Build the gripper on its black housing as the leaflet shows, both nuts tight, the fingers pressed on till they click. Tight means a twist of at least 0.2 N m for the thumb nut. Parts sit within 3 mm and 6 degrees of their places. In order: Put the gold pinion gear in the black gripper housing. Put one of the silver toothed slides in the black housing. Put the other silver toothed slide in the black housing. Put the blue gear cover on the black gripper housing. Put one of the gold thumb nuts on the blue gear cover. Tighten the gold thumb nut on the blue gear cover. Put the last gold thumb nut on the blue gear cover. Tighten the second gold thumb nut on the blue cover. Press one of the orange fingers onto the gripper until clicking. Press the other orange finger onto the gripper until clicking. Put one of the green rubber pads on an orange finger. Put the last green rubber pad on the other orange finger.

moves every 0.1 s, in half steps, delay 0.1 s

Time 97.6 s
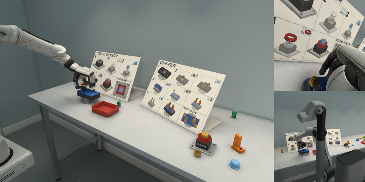C522 R420611548504600501595496532020t521536655i524593656m509561605r486557594l470556585e356512440

R480498527t505507499
R457498501t504508498
R460498477t501504499
R491498467t499500500
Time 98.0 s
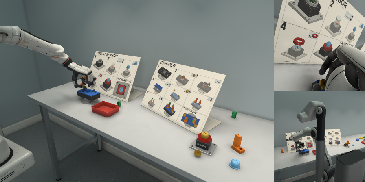C522 R413611551505600502595495532014t526542654i524593656m509561605r486557594l470556585e354512440

R512500461t499498500i500499500
R512502455t499498500i500496499
R520500470i500495499
R543498499i500494499
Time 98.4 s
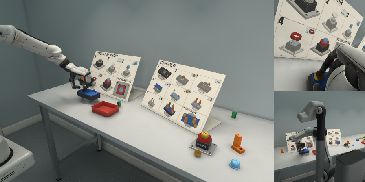C522 R415612544505600502595495532017t525540654i524595657m509561605r486557594l470556585e353510435

R539498519i500498500
R510498529i500501500
R492498535t501502500i500501500
R491500539t504505500
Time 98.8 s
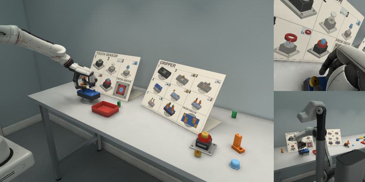C522 R420611548504600501595496532021t521535655i524593656m509561605r486557594l470556585e356512440

R489498519t505507499
R489498483t504509498
R490496468500492500500t502507498
R495496481500478500500
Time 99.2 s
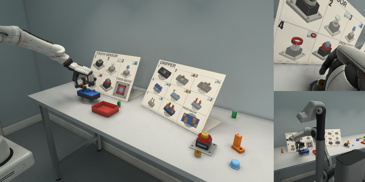C522 R417612549505600501594495533015t526541655i524593656m509561605r486557594l470556585e355512439

R499498494500470500500
R501498498502470501500t499501500
R501498498502468501500t499500500
R501496498502468501500t499499500
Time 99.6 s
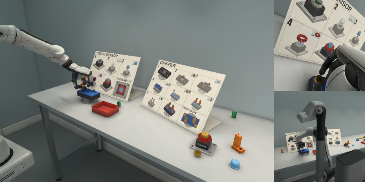C522 R417612548504600502585495552013t526543654i524593656m509561605r486557594l470556585e355510434

R501496498503476500500t499499500
Rt499498500
Rt499499500
Rt499499500
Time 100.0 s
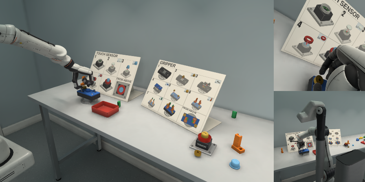C522 R417611548504600503577495564015t525541654i524593656m509561605r486557594l470556585e355510432

hold
R498498499500492500500
R498498499499478502500
R501498498500470500500
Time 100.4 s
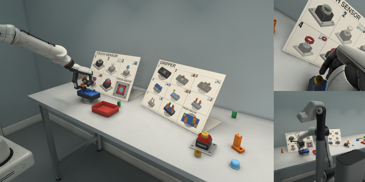C522 R416611548504600503572495569015t524541654i524593656m509561605r486557594l470556585e355510432

R503498500502468501500
R501496498502476501500
hold
hold
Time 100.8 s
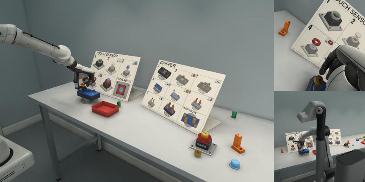C522 R417611548503600504559495580015t524541654i524593656m509561605r486557594l470556585e355510431

hold
Rt500503500i500497500
Rt500505500i500495500
hold
Rt500498500i501495500
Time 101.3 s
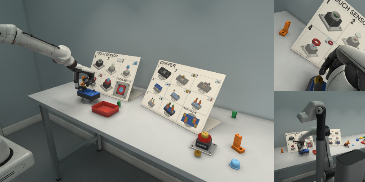C522 R417611548503600504560495580011t524544654i525590657m509561605r486557594l470556585e355510431

Rt500497500i501495500
Ri501495500
Rt500504499i500496498m500501500r500500499
Rt502513496i502489494m500500496r500501496l500500497
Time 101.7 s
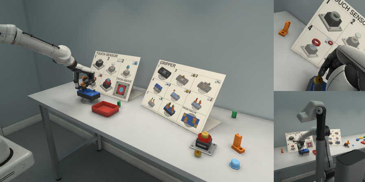C522 R417611548503600504560495580011t524541654i526586657m509561605r486557594l470556585e355510431

Rt502520492i503482490m500500495r500500496l501500496
Rt503520491i504481489m500500495r500500496l501501496
Rt502522491i504479489m500500495r500500496l501501496
Rm500500496r500500496
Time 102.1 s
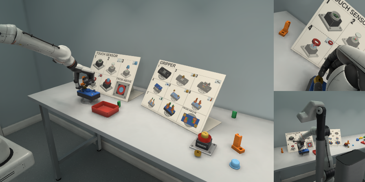C522 R417611548503600504560495580007t524545654i526585656m509562599r486557589l470556580e355510431

Rm500500496r500501496l500501497
Rm500500496r500501496l500501497
Rm500500496r499501496l500501497
R501500498500502500500m500500496r499501496l500501497
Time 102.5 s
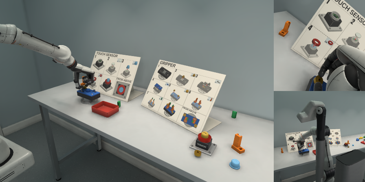C522 R417611548503600504560495580007t524545655i525585657m509562594r486558584l470558576e355510431

R500502497500514500500
R498502496500526500500m500502498r500502498l500501498
R498502496500532500500
R498502496500534500500
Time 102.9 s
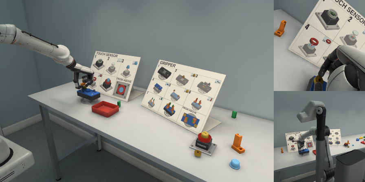C522 R417611548503600504569495572008t523545655i526585657m509563590r486559580l469559573e355510431

R498502496500534500500m500501499r499502499
R500504497498532499500
R500504497498532499500
R500502497498532499500
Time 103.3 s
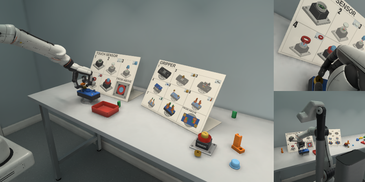C522 R417611548504600503585495553008t523545655i526585657m509564589r485561580l469559572e354510435

R498502496498532499500
R498504496500532500500t504521489
R498504496499532502500
R500504497497532500500
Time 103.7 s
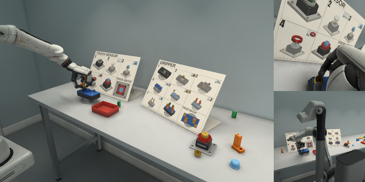C522 R417611548505600503595494531008t523545654i526585657m509564589r485561580l469559572e355512439

R498504496497532500500
R498504496499534502500
R498504496499534502500
R497504497499532502500
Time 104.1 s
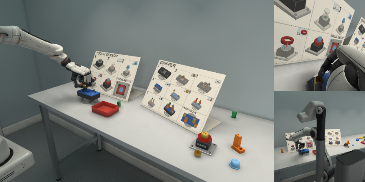C522 R417611548505600501600495506008t523545654i526585657m509564589r485561580l469559572e355514446

R497504497499532502500
R497504497499534502500
R497504497499534502500
R497504497499534502500
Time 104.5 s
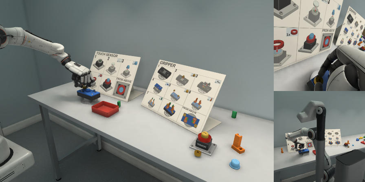C522 R417611548505600500598495483008t522545654i526585657m509564589r485561580l469559572e356518453

R497504497499534502500t507522490i504480489
R497504497499530502500
R497504497499518502500
R499504502
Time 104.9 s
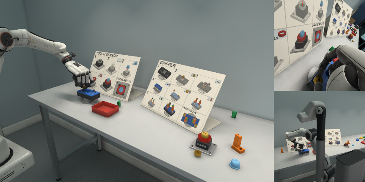C522 R416611547505600499592495461008t523545654i531584657m509564589r485561580l469559572e357521459

hold
hold
R501498498500500500500
hold
Rt507522489i498479488
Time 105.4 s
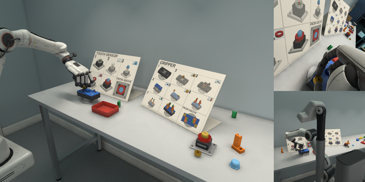C522 R416611547505600498592495460008t523545655i532584657m509564589r485561580l469559572e357521459

R500500500
R500498497
hold
hold
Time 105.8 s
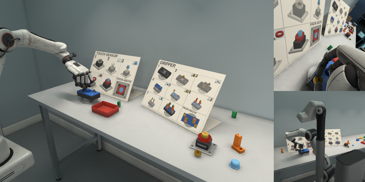C522 R416611547505600498592495461008t523545655i531584657m509564589r485561580l469559572e357521459

Rt508522489
Rt508520490i498480488
Rt504509496i498490495
Rt499500500i502500500r501500500l499500500
Rt499499500i505501501
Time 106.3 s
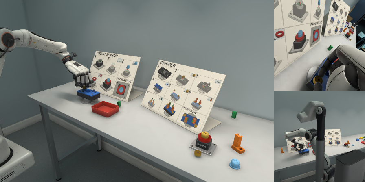C522 R416610547505600498592495461009t524545655i527584656m509564589r485561580l469559572e357521459

Rt499498500i502502501
Rt499498500i501502500r499500500l501500500
Rt499496500i501504500
Rt500495500i498508500m500498507r499499502l501500502
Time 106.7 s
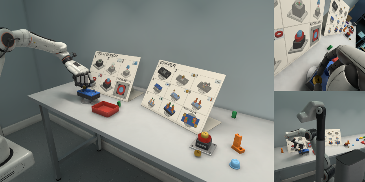C522 R416611547505600498592495460012t523542655i530587657m509564589r486561580l468559572e357521459

Rt501498500i497506500m500497510r500497509l502496505
Ri495503500m500498511r500498506l502497508
Rt501501500m500500508l501499504
R499500502500488500500i498499499m500501506r500498505l500500502
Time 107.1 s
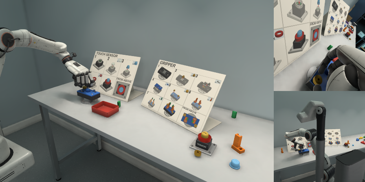C522 R416611547505600498592495460017t524539655i526594657m509561600r486558587l469556579e357521459

R495504506500472500500i499499499l500500502
R492502506500464500500m500500502r500498504
R492498504503462500500i499500500r500500503l501500502
R492496501503462500500r500501502l501500502
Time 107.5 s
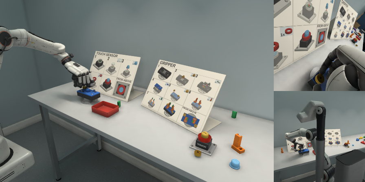C522 R415612549505600498598495480017t524540655i525593657m509562605r486556592l469556581e356518453

R490498502503462500500r500501502l501500502
R491498505501462498500l500500502
R489498504500462500500i500496499
R490496502502462501500
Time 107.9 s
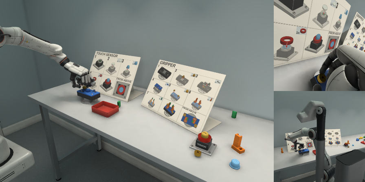C522 R413612550505600500599495509018t524540655i524596658m509562605r486557594l469556584e354514446

R490496502503460500500i501494498
R498496490503472500500i501493498
R509498474i501494498
R513498459
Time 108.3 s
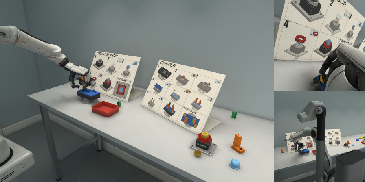C522 R412611550505600501594495532018t524540655i524595658m509562605r486557594l469556584e354511439

R511500452i500493497
R524500468
R544498500i501492497
R537498521i500498499
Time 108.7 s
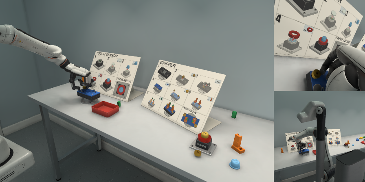C522 R417611544504600502595495532015t524540655i525590655m509562605r486557594l469556584e355511436

R504498529i499503501
R489498535
R491498539t504505499i499503501
R490498518t506508498
